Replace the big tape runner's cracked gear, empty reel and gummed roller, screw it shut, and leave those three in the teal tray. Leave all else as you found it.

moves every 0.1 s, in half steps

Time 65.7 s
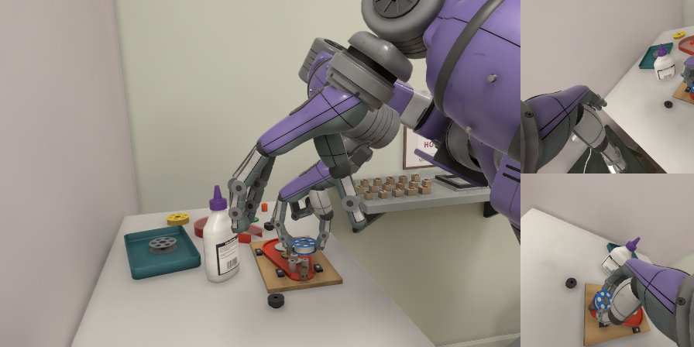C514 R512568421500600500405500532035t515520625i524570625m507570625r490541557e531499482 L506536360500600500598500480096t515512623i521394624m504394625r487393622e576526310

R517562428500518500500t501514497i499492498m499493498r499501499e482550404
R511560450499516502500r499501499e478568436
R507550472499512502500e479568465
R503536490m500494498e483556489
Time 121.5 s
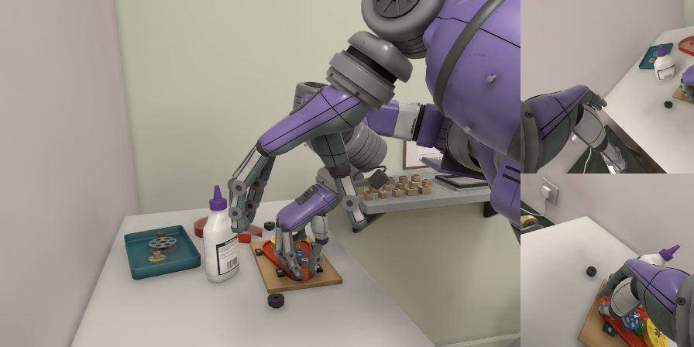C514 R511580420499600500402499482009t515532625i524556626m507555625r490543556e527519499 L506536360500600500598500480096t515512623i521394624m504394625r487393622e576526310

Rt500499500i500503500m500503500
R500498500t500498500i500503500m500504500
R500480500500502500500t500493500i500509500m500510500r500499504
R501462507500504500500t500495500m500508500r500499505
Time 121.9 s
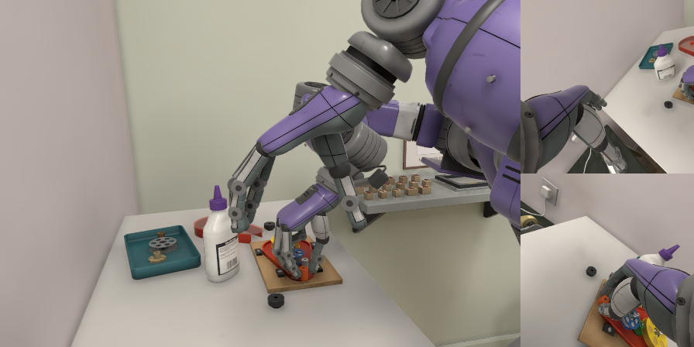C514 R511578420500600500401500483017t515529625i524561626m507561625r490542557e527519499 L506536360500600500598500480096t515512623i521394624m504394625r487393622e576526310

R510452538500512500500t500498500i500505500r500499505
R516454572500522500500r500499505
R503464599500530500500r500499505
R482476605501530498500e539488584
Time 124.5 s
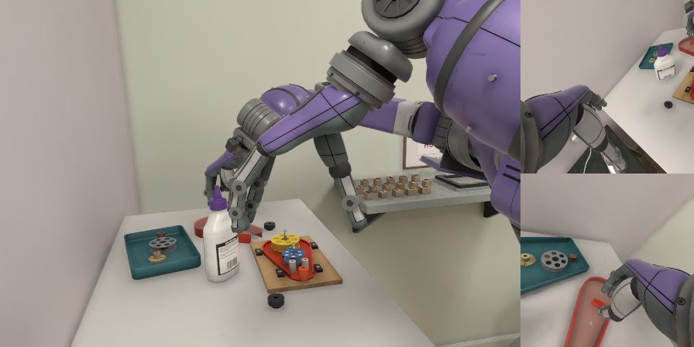C514 R473573485500600500422500563024t515527625i524566626m507566625r490541566e541521528 L506536360500600500598500480096t515512623i521394624m504394625r487393622e576526310

R500530500
R500522500
R500514500
hold
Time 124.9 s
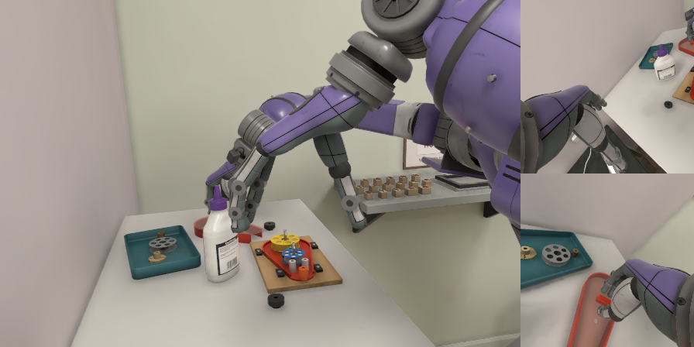C514 R473578485500600500422500563024t515527625i524566626m507566625r490541566e541523528 L506536360500600500598500480096t515512623i521394624m504394625r487393622e576526310

R500502500
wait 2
Rt500506500i500493500m500495500
hold
Rt500506500i500493500m500495500
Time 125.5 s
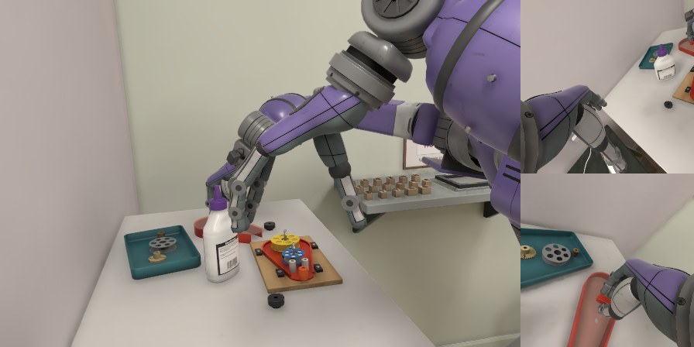C514 R473578485500600500422500563016t515531625i524561626m507563625r490541566e540524529 L506536360500600500598500480096t515512623i521394624m504394625r487393622e576526310

Rt500506500i500493500m500495500
Rt500505500i500493500m500495500
Rt500501500i499498499m500495500
Rt500506498i499496498m500499499
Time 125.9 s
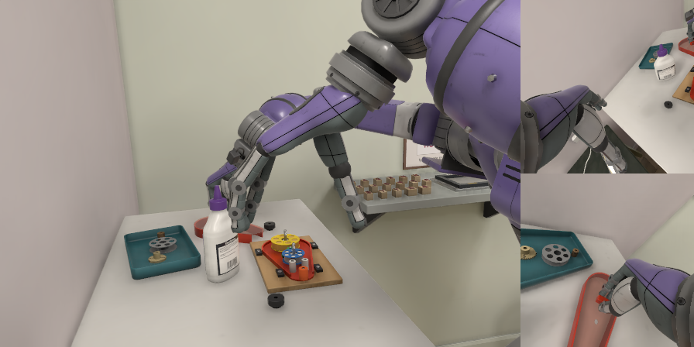C514 R473578485500600500422500563009t515533626i525557627m507558626r490541566e541524529 L506536360500600500598500480096t515512623i521394624m504394625r487393622e576526310

Rt501511496i498495498m499498498r500500498
Rt501514496i499493498m499497498r500500497
Rt501512496r500500497
R501490498500502500500m500495498r500500497
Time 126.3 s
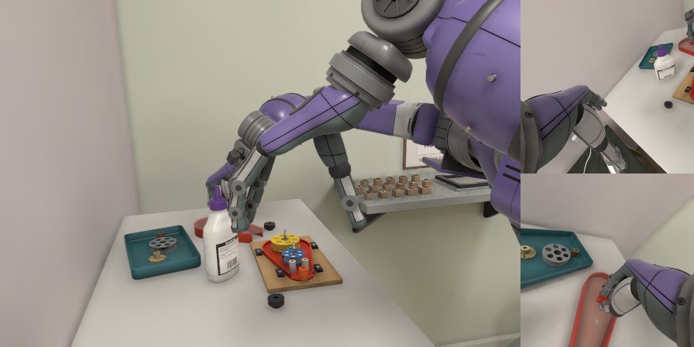C514 R473578485500600500422500563008t515535625i525557626m506559625r490541563e541524529 L506536360500600500598500480096t515512623i521394624m504394625r487393622e576526310

R501472498500506500500r500500497
R508446488500514500500r500500497
R519424474500522500500
R536416458500526500500t502511497r500501497e486446460
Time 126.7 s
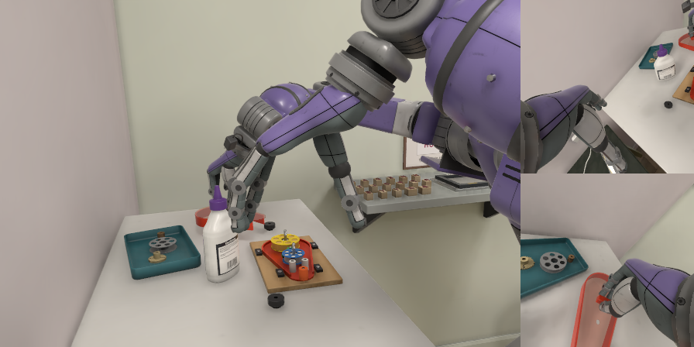C514 R475568483500600500428500570008t514535624i525556626m507559625r490541559e539519526 L506536361500600500598500480096t515512623i521394624m504394625r487393622e576526310

R549422441500528500500e489430450
R558438430501528498500e489426439
R564452422501530498500r500501498e489430430
R569472418501530498500e492434425
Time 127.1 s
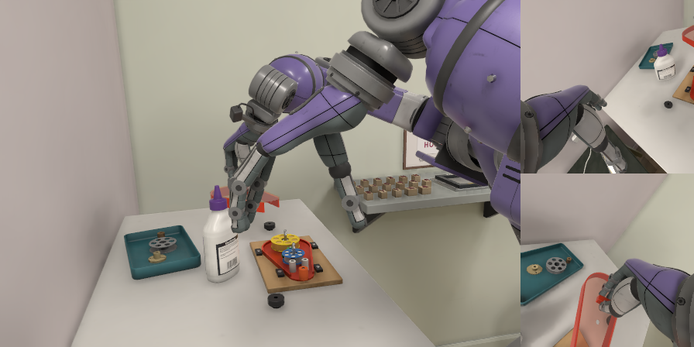C514 R486555470500600500444500583008t514535625i525556626m507559625r490542557e537505514 L506536360500600500598500480096t515512623i521394624m504394625r487393622e576526310

R572490415500530500500e492446420
R572512417501528498500e491458418
R568532420501528498500e487478418
R556550431500530500500e479502425
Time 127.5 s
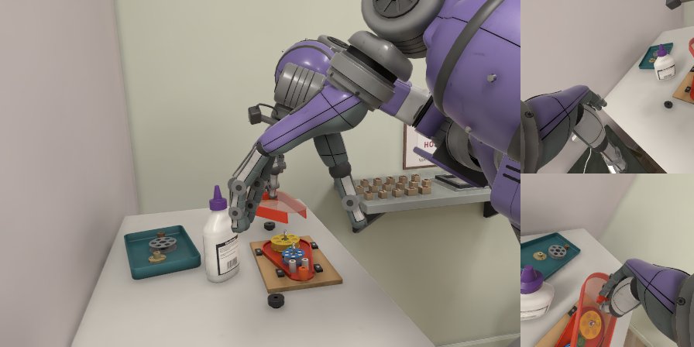C514 R501556453499600500462499593008t514535625i525556626m507559625r490542556e535496498 L506536360500600500598500480096t515512623i521394624m504394625r487393622e576526310

R543568448498530499500e473524440
R526562470498528499500
R513546486499528497500
R505526494501524498500
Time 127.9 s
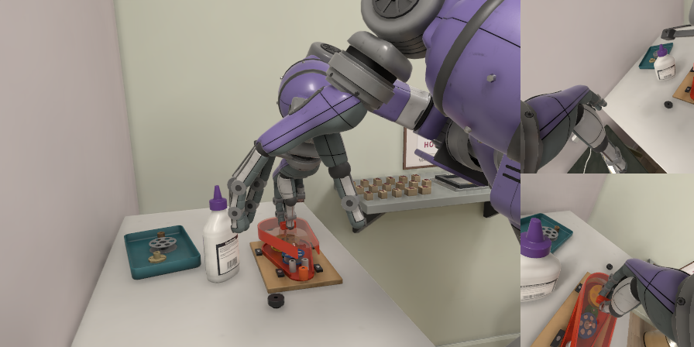C514 R507568445500600500482500598008t514535625i525556626m507559625r490542556e531501488 L506536360500600500598500480096t515512623i521394624m504394625r487393622e576526310

R501510498500512500500
hold
Rt503512497r500501500
hold
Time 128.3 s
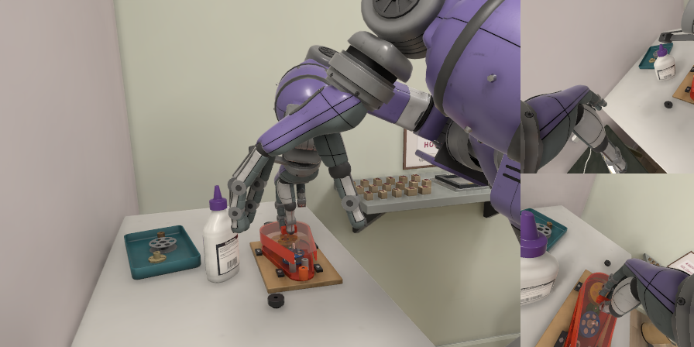C514 R507569445500600500488500599008t515535625i525556626m507559625r490543556e530502487 L506536360500600500598500480096t515512623i521394624m504394625r487393622e576526310

hold
hold
hold
R500500500500506500500
R500502500500512500500
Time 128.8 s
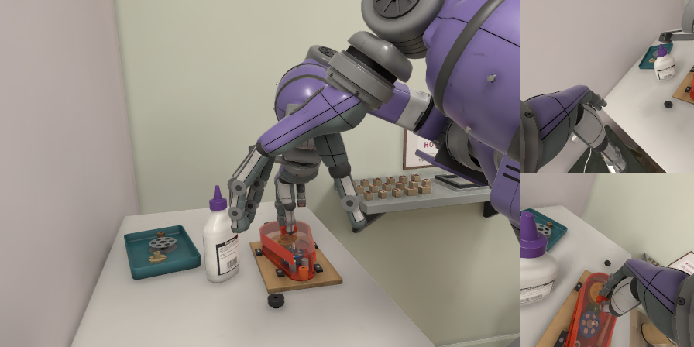C514 R507569445500600500489500599008t515535625i525556626m507559625r490543556e530502487 L506536360500600500598500480096t515512623i521394624m504394625r487393622e576526310

R500506500500510500500
R500508500
R500510500
R500510500
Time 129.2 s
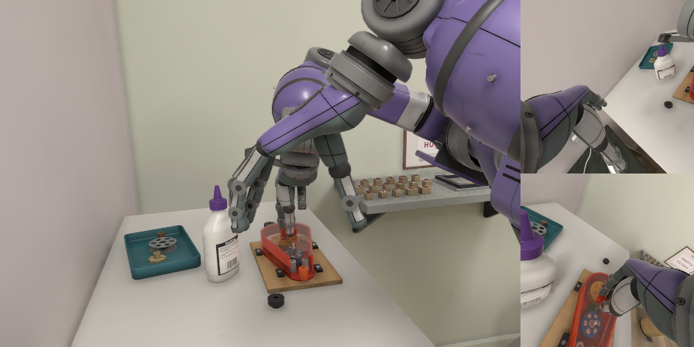C514 R507571445500600500494500600008t515535625i525556626m507559625r490543556e530503487 L506536360500600500598500480096t515512623i521394624m504394625r487393622e576526310

R500508500
hold
hold
hold
R500504500
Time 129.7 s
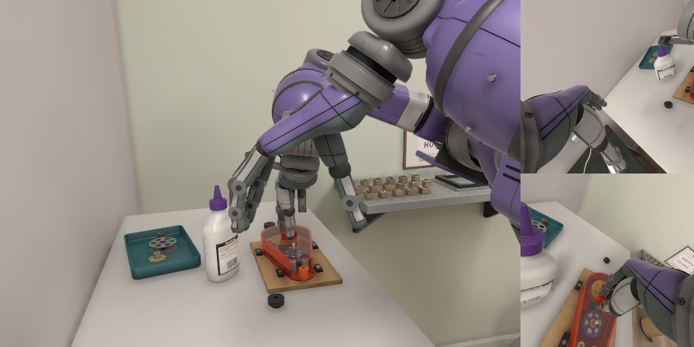C514 R507572445500600500493500600008t515535625i525556626m507559625r490543556e529504487 L506536360500600500598500480096t515512623i521394624m504394625r487393622e576526310

R500510500
R497510501
R496506500
R499502502
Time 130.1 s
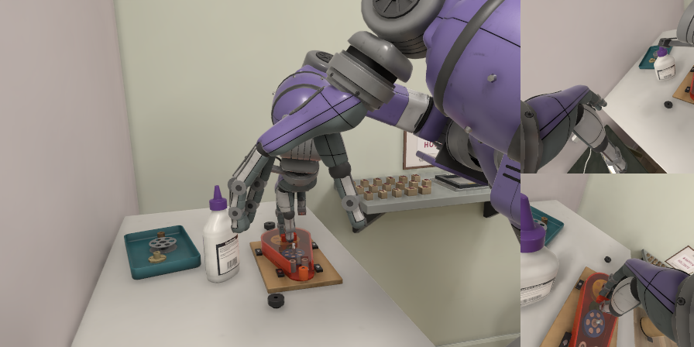C514 R507573445500600500493500600007t515535625i525556626m507559625r490543556e529505486 L506536360500600500598500480096t515512623i521394624m504394625r487393622e576526310

R500502504
R503502504
R504502500
R503502495
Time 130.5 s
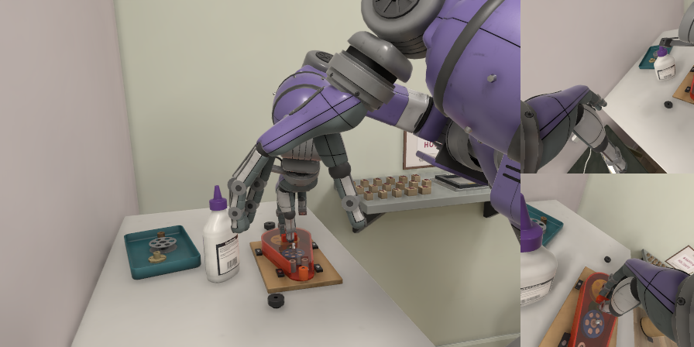C514 R507574445500600500493500600008t515535625i525556626m507559625r490543556e529505487 L506536360500600500598500480096t515512623i521394624m504394625r487393622e576526310

R499500493
R497500496
R497502501
R499502502
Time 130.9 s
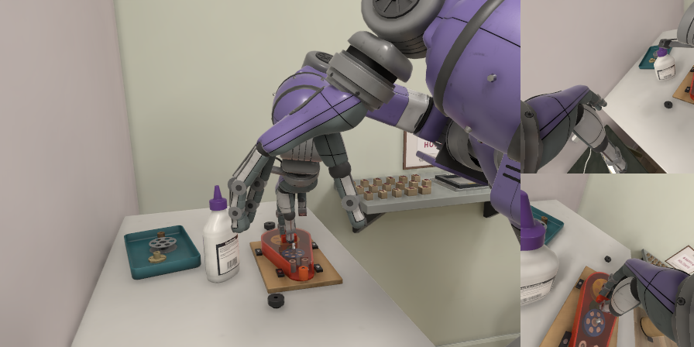C514 R507574445500600500493500600007t515536625i525557626m507559625r490543556e529505486 L506536360500600500598500480096t515512623i521394624m504394625r487393622e576526310

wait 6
Rt501506498i499496499m500497499
R499502502500498500500t500501500i500500501m500499500
Rt500499500i500501500m500501500
R500502500500502500500t500499500i500502499m500502500
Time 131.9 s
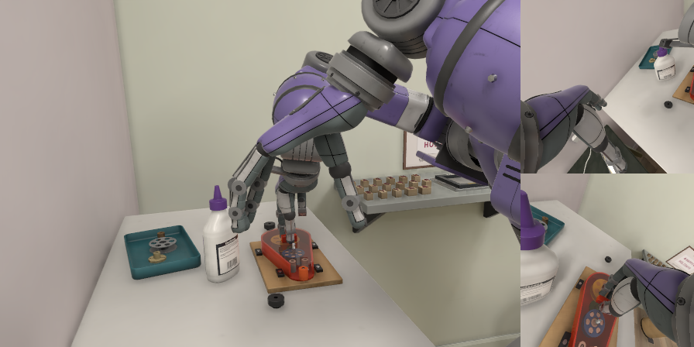C514 R507574445499600500493500600010t515533625i525558627m507560626r490543556e529505487 L506536360500600500598500480096t515512623i521394624m504394625r487393622e576526310

Rt500498500i500503499m500503500
R500498500t500498500i500503500m500503500
R500488500t500494500i499508500m500507500r500498504
R500478500t500495499m500504499r500497506
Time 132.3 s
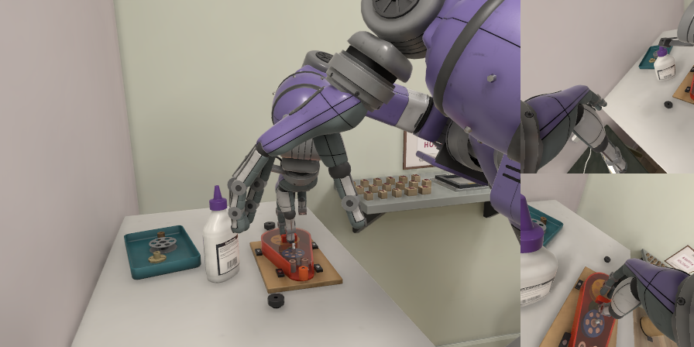C514 R507572445500600500494500600020t515529625i524564626m507565625r490542558e529505487 L506536360500600500598500480096t515512623i521394624m504394625r487393622e576526310

R500470500t500497499i499504499m500502500r500497507
R500468500r500499506
R500474500
R500484500r500500502
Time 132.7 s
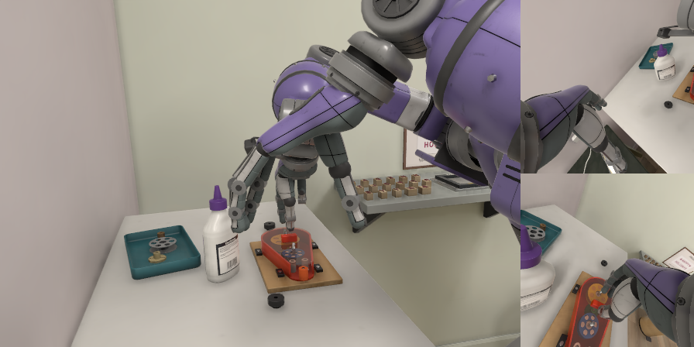C514 R507567445500600500494500600023t515528624i524566625m507566625r490540565e530502487 L506536360500600500598500480096t515512623i521394624m504394625r487393622e576526310

R500492500r500500501
Rr500500501
hold
Ri500499500
Ri500500501
Rt500496501i500506502m499496497
Rt500484502i498519502m498484486
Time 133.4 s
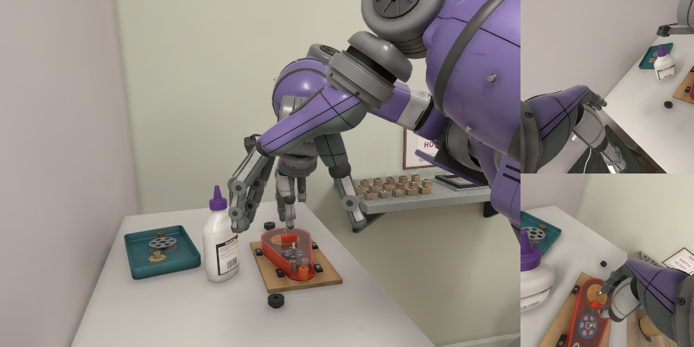C514 R507566445500600500494500600024t515527625i524567626m506565625r490540566e531501487 L506536360500600500598500480096t515512623i521394624m504394625r487393622e576526310

Rt500471501i497531500m499477467
Rt501467498i494531497m500486461
Rt501476497i494520496m501495467
Ri495508497
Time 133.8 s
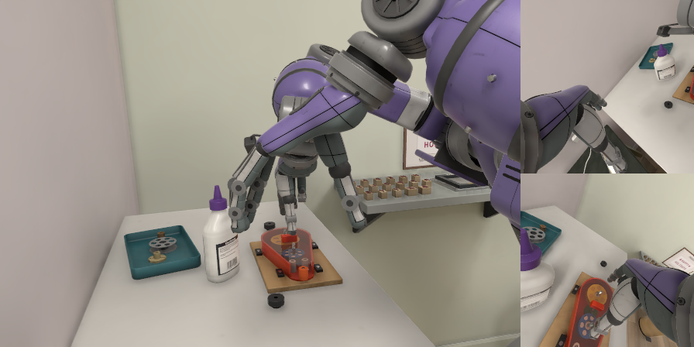C514 R507566445500600500494500600066t515492624i518603625m505544581r490540566e531501487 L506536360500600500598500480096t515512623i521394624m504394625r487393622e576526310

Rm501500493
hold
Rm500500499
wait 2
R497502512500484500500t500506501i500494501e506492514
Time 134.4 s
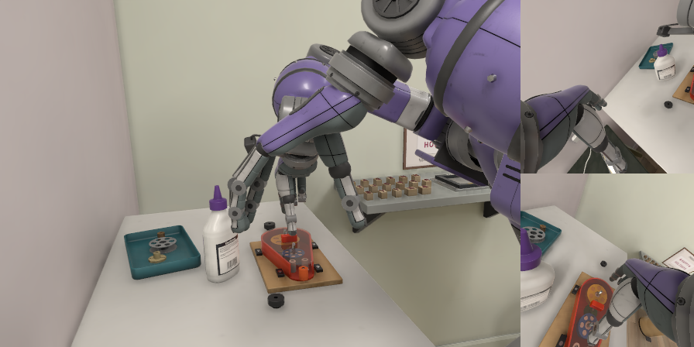C514 R507566445500600500494500600071t516488623i515605624m506544574r490540566e531501487 L506536360500600500598500480096t515512623i521394624m504394625r487393622e576526310

R493504523498468499500t500511501i500487502e516478528
R493504532498460499500t500515501i500484501e522470537
R494502535500460500500t499512500i499486500e519478543
R495502533500462500500t499512500i499488500e515492547
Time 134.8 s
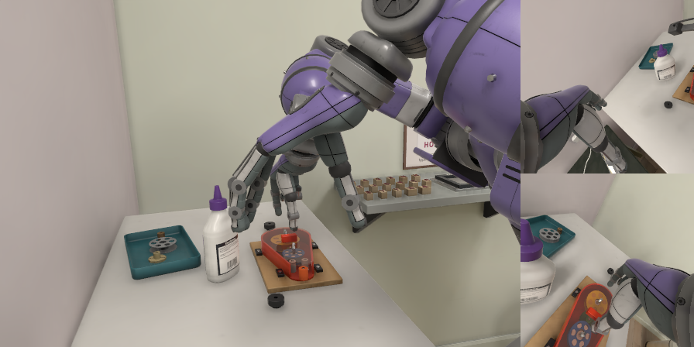C514 R506567451500600500469500595047t515503625i515588625m506544574r490540566e534497494 L506536361500600500598500480096t515512623i521394624m504394625r487393622e576526310

R493504532500462500500t500513500i500487500e515498552
R492504534500460500500t500513500i500488500e514508558
R492506534500462500500t500510500i500495500e513516560
R493506532500462500500t500499500i500498500
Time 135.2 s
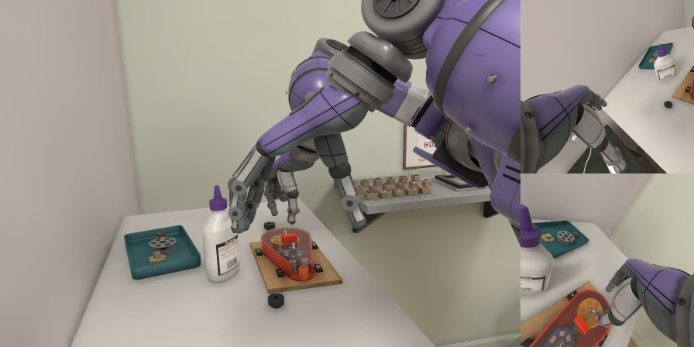C514 R504568458500600500444500583026t515518625i515574625m506543574r490540566e537498506 L506536360500600500598500480096t515512623i521394624m504394625r487393622e576526310

R493506532500460500500t500502499i501493499m500500499r500500499
R493504532500462500500t500502500i500498500m500500501r500501500
R492506534500462500500t500503500i500498500m501500500r500501500
R492506534500460500500t500507499i500494499m500500498r500500498e528526565
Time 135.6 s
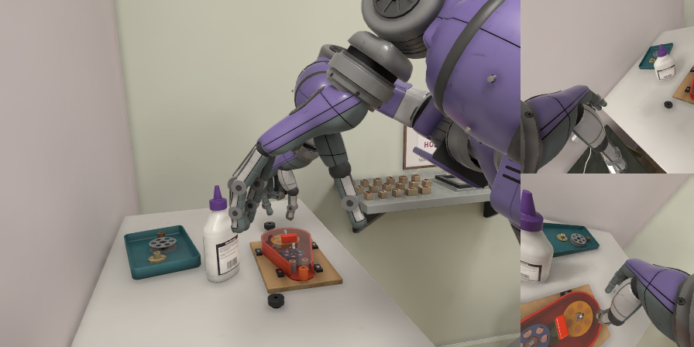C514 R503569464500600500423500564023t515520624i515572625m506543574r490541566e542501518 L506536360500600500598500480096t515512623i521394624m504394625r487393622e576526310

R494506535500460500500t500501500i500499500m500501500r500499500e530538570
R495508533500462500500i500503500m500500501e530548570
R493508532499462502500
R492506534499460502500
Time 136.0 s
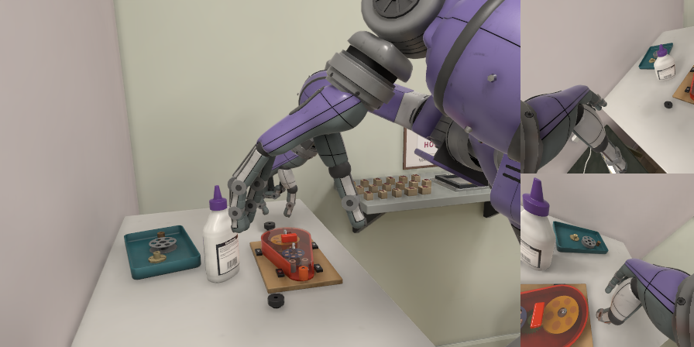C514 R502570471500600500409500541021t515521624i515572625m507543574r490540566e548509532 L506536360500600500598500480096t515512623i521394624m504394625r487393622e576526310

R492506534500460500500
R494506535500462500500
R493508532500462500500
R493506532500460500500
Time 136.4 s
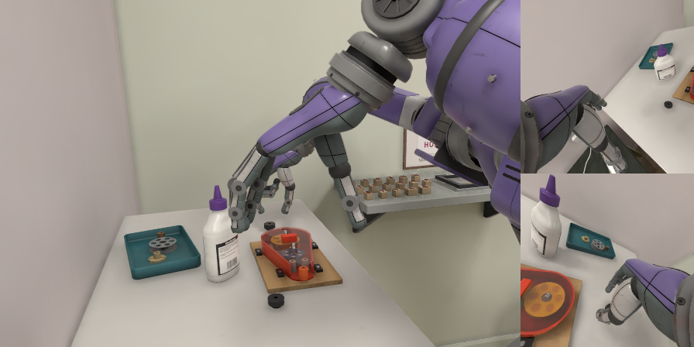C514 R500572478500600500401500514022t515521624i515573625m507543574r490540566e558515543 L506536360500600500598500480096t515512623i521394624m504394625r487393622e576526310

R493506532500460500500
R494506535500460500500
R493506532500462500500
R495506529500462500500
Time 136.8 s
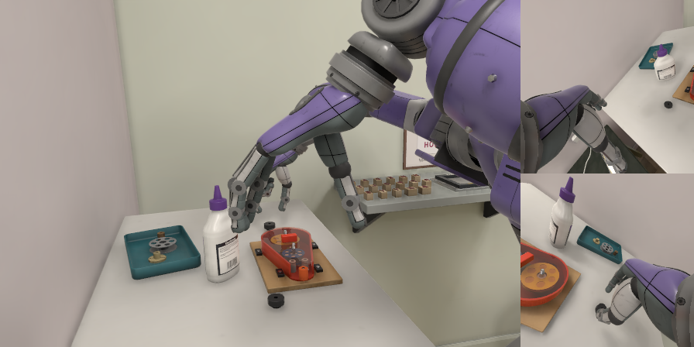C514 R499573485500600500401500485022t515521624i515573625m507543574r490540566e568521550 L506536360500600500598500480096t515512623i521394624m504394625r487393622e576526310

R495504524500464500500
R497502514499476502500
hold
R500500500
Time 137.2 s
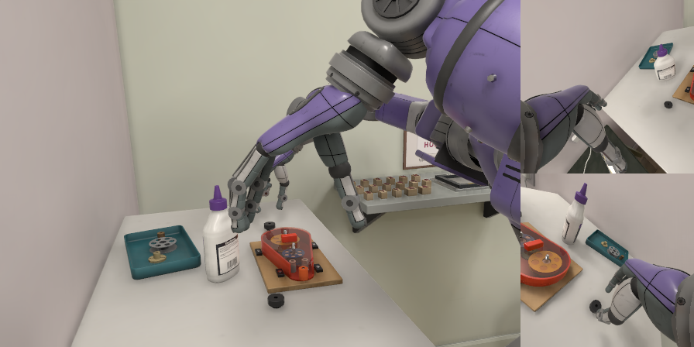C514 R498574488500600500405499468022t515521624i515573625m507543574r490540566e572524552 L506536360500600500598500480096t515512623i521394624m504394625r487393622e576526310

hold
hold
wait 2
R500518500501500498500
R498536499
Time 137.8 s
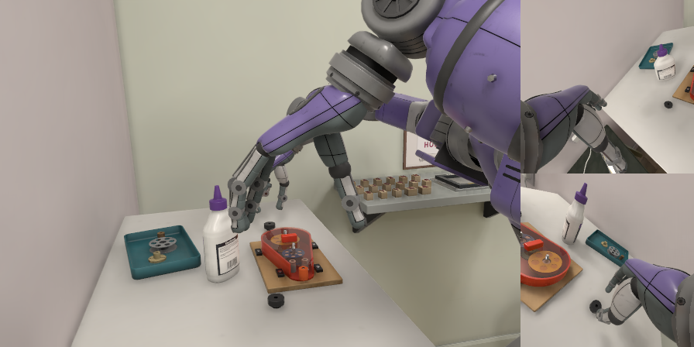C514 R498575488500600500405500468022t515521624i515573625m507543574r490540566e572524552 L506536360500600500598500480096t515512623i521394624m504394625r487393622e576526310

R498544499e496508500
R500540500e496502498
R502528501e498504499
R500516500
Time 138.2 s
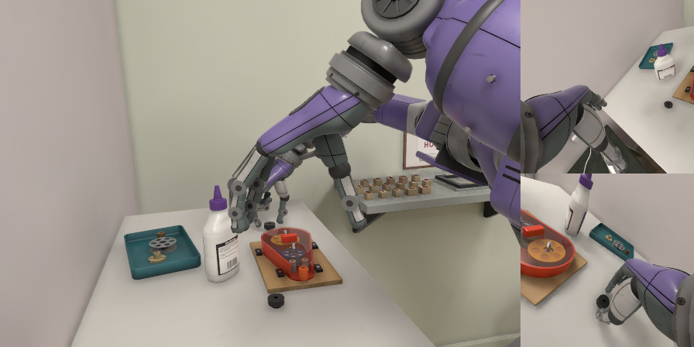C514 R498582488500600500405500468022t515521624i515573625m507543574r490540566e571525552 L506536360500600500598500480096t515512623i521394624m504394625r487393622e576526310

R500508500
hold
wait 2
Rt500505500i500497500
hold
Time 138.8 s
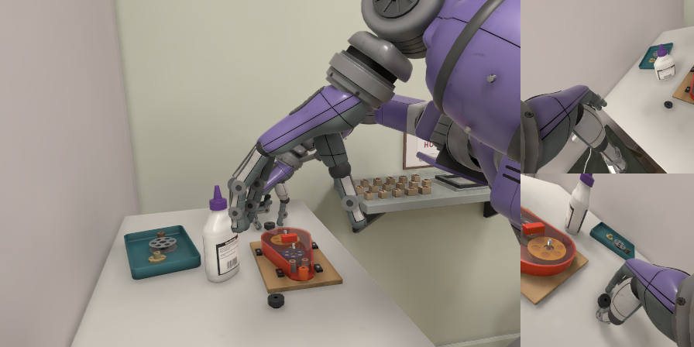C514 R498583488500600500405500469021t515522624i515572625m507543574r490540566e571526552 L506536360500600500598500480096t515512623i521394624m504394625r487393622e576526310

Rt500505500i500497500
Rt500504500i500497500
Rt500504500i500497500
Rt500504500i500497500
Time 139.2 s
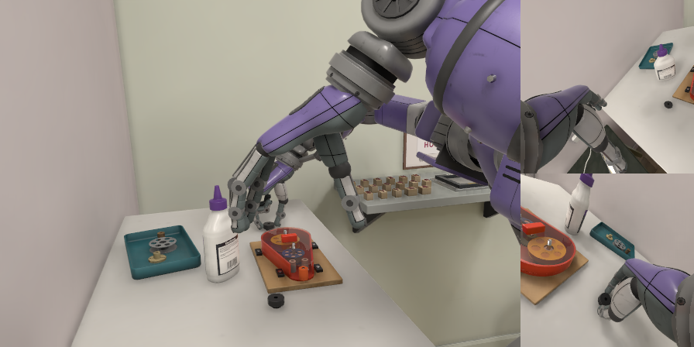C514 R498583488500600500405500469013t515528624i515568625m507543574r490540566e571526552 L506536360500600500598500480096t515512623i521394624m504394625r487393622e576526310

Rt500504500i500496500
Rt500503499i500497499
Rt501506498i501493498m500500497r500501498
Rt501510497i501490498r500500497
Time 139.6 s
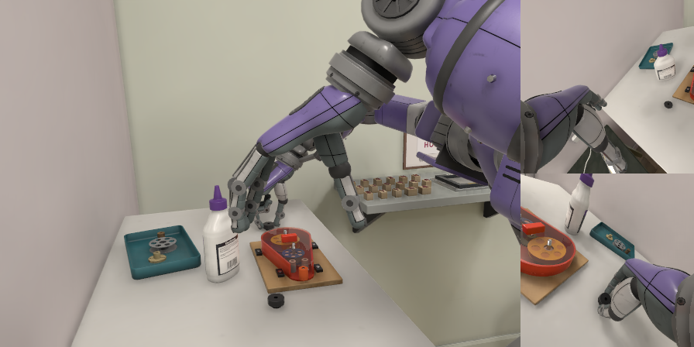C514 R498583488500600500405500469011t515529624i515567625m507543574r490540565e571526552 L506536360500600500598500480096t515512623i521394624m504394625r487393622e576526310

R500492500500498500500i501491498m500500497r500500497
R502478496500496500500t501511497i501490498m500500497r500500497
R504464482500490500500m500500497r500500497
R510456456500480500500m500500497r500500497
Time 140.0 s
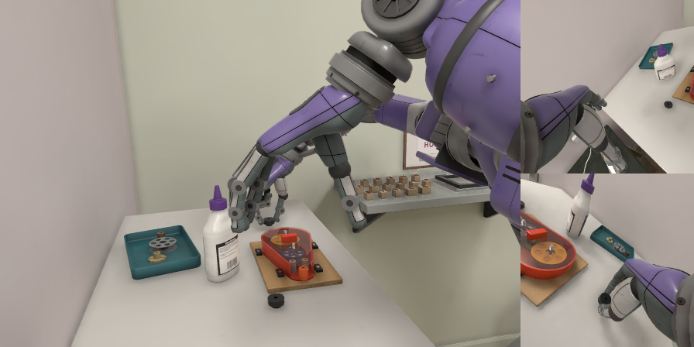C514 R498579487500600500406500465010t515530624i515567625m507544569r490540561e571525552 L506536361500600500598500480096t515512623i521394624m504394625r487393622e576526310

R514454431500474500500m500500497r500501497
R516456417500472500500e459466474
R520462409500472500500m500500497r500501498e455464469
R522472409500474500500e453464464
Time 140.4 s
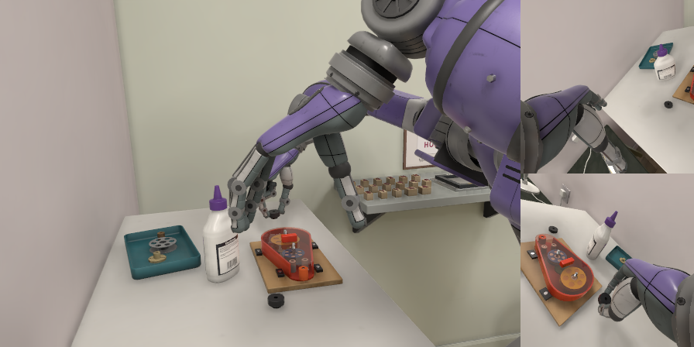C514 R502570471500600501415500448010t515530624i515567625m507544566r490541558e563518547 L506536360500600500598500480096t515512623i521394624m504394625r487393622e576526310

R520482414498474499500m500500497r500501498e454470462
R517490424498472499500
R511500445498472499500m500501499r500501499
R507508468500472500500
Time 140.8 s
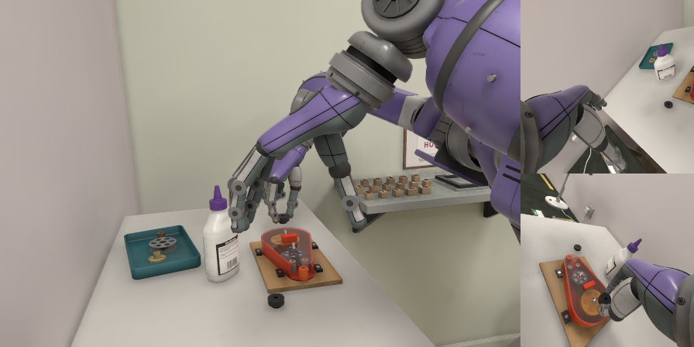C514 R505568455500600500426500432010t515530624i515567625m507544563r490542556e555514540 L506536360500600500598500480096t515512623i521394624m504394625r487393622e576526310

R503508486499478502500
hold
hold
hold
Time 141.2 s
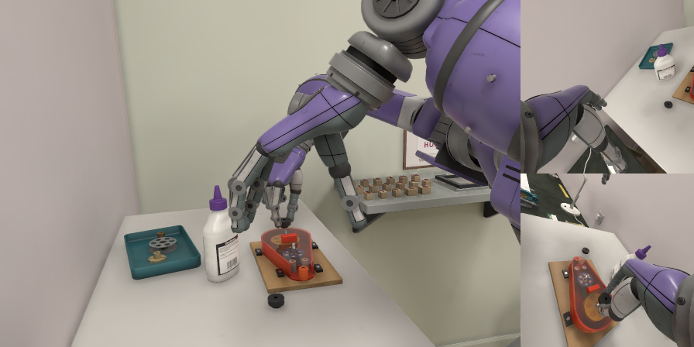C514 R506569453500600500433500426010t515530624i515567625m507545563r490543556e554515539 L506536360500600500598500480096t515512623i521394624m504394625r487393622e576526310

hold
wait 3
R502508501
R502514501501498498500
R502514501
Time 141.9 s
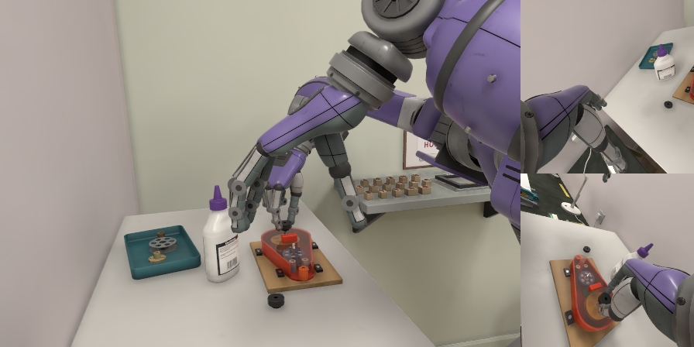C514 R506571453500600500434500425010t515530624i515567625m507545563r490543556e554516539 L506536360500600500598500480096t515512623i521394624m504394625r487393622e576526310

R500508500500500500500
hold
R500502500
hold
hold
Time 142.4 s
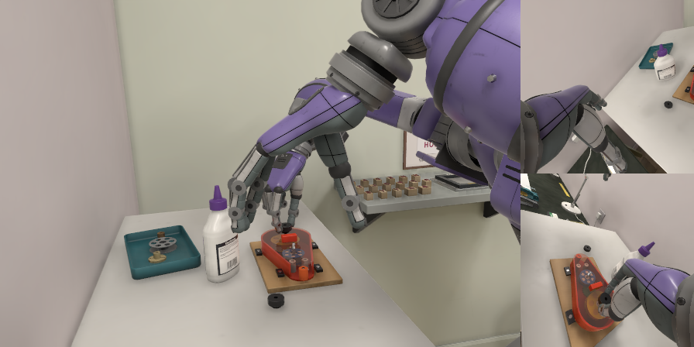C514 R506572453500600500434500425010t515530624i515567625m507545563r490543556e554516539 L506536360500600500598500480096t515512623i521394624m504394625r487393622e576526310

R500504500t501512497i502487496
R500508500500506500500t501514496i502485495
R500508500500532500500
R500504500500556500500t501515496i502486496
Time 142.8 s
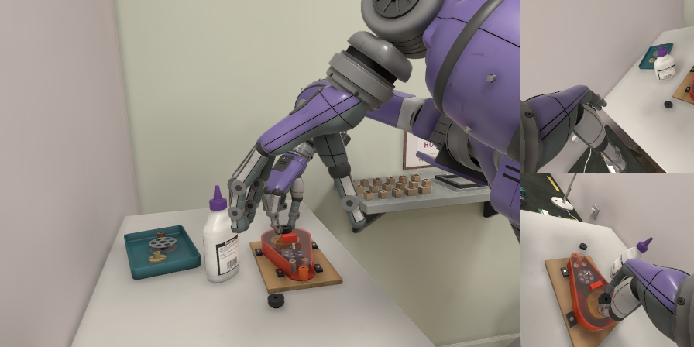C514 R506573453500600500424500435010t514530624i515566625m507545563r490543556e553516539 L506536360500600500598500480096t515512623i521394624m504394625r487393622e576526310

R500500500500546500500e491482487
R498500499
hold
hold
Rt502512497i501490497
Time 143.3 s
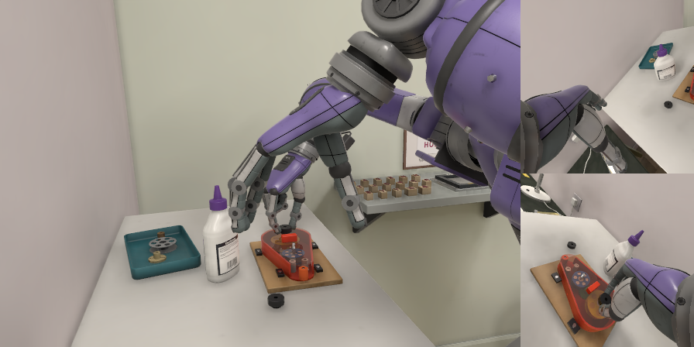C514 R506573453500600500415500447010t514530624i515565625m507545563r490543556e552514537 L506536360500600500598500480096t515512623i521394624m504394625r487393622e576526310

R500502500500498500500t501504499i501497499
Rt500499500i500501500
R499502497500502500500t500499500i500501500
R497502479t500498500i500501500
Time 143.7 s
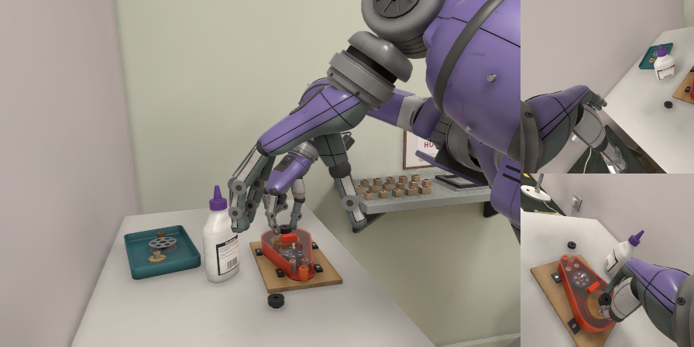C514 R506573453500600500415500447014t513527624i515567625m507545563r490543556e552514537 L506536361500600500598500480096t515512623i521394624m504394625r487393622e576526310

R499500466t500498500i500502500
R519500485i500501500
R534500517i500499500
R514500549
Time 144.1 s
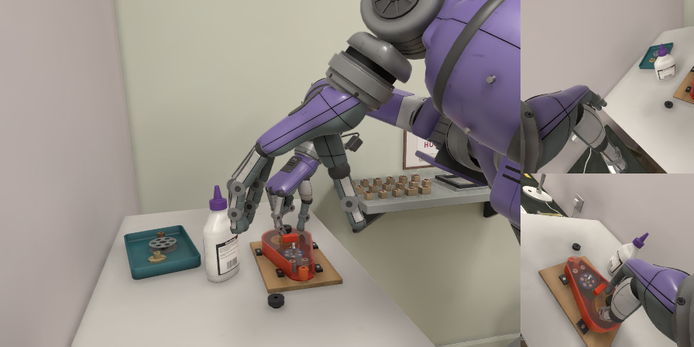C514 R510573452500600500415500447016t513526624i515569625m507545563r490543556e551514536 L506536360500600500598500480096t515512623i521394624m504394625r487393622e576526310

R478500563t501499500m500500502r500499502
R449502540t501498500e513502511
R451502496i500489499e477490478
R482498451i500498500m500499503r500499503e458480458
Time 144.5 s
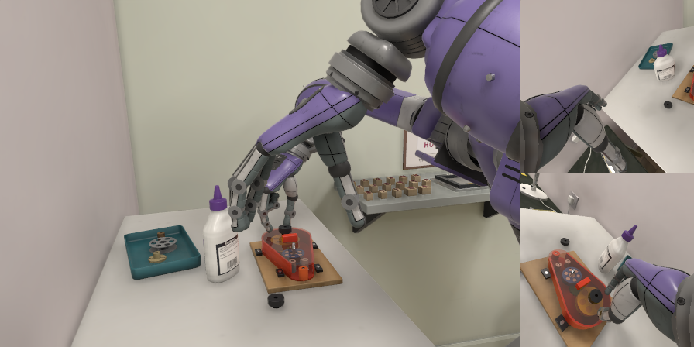C514 R501573456501600500415500447016t514524624i515566625m507544565r490542558e553515539 L506536361500600500598500480096t515512623i521394624m504394625r487393622e576526310

R524500436i500502500m500499505r500499505e463486462
R550500466t502500500m499501504r500499505e490494488
R550500507t507507500m499501503e520502519
R514500549t503503500m500500502r500500502
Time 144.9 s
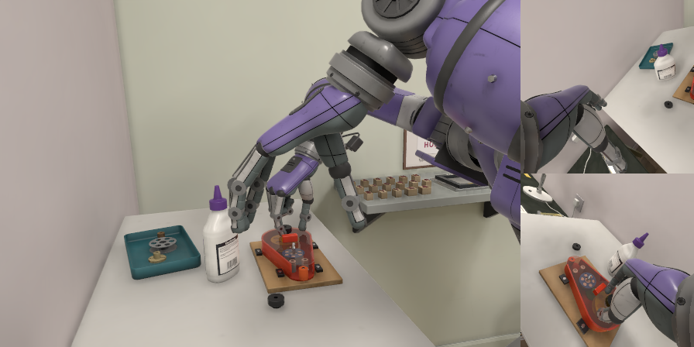C514 R510573452500600500415500447019t515524624i516570625m506544570r490540563e551513536 L506536360500600500598500480096t515512623i521394624m504394625r487393622e576526310

R477500562t501501500m500500502r500500502
R450502538i499495500m500499503
R452500494t499500500i499491499
R484498450i499498500
